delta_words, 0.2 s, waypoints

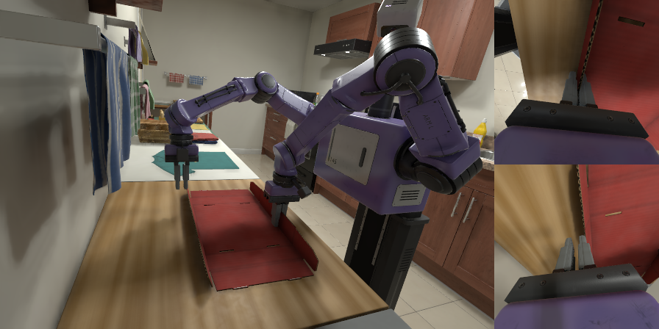R -167 311 726, 7 99 -15, 95 -2 31, 13. L 132 378 679, 0 100 0, -95 0 -31, 6. Base. Camera 393, 3 30 95, 99 -11 0

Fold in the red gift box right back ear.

R left 19 down 13 away 42 tipnear 3 tipright 1 L down 2 tipaway 0 close 6 B500500500
